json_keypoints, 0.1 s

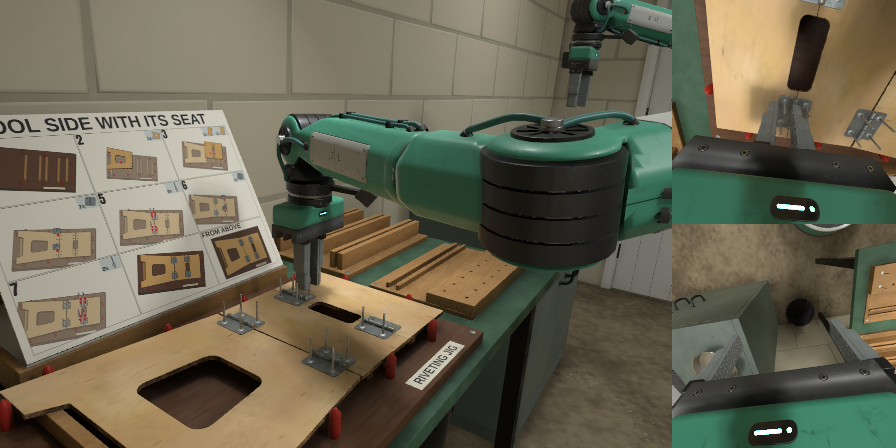R 458 -344 320, 0 0 -100, 0 100 0, 110. L 646 438 55, 0 0 -100, 1 100 0, 16. Base. Camera 218 972 338, 56 -78 -27, -81 -59 4
{"right": {"points": [458.5, -343.6, 439.8, 458.3, -408.6, 319.7, 458.3, -278.6, 319.8]}, "left": {"points": [646.1, 438.8, 175.5, 646.5, 456.6, 55.4, 646.2, 420.4, 55.5]}, "base": [0.0, 0.0, 0.000]}

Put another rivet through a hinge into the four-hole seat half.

{"right": {"points": [458.6, -343.6, 439.8, 458.3, -408.5, 319.8, 458.3, -278.5, 319.8]}, "left": {"points": [643.0, 428.4, 197.5, 643.5, 448.1, 77.5, 643.3, 408.0, 77.6]}}
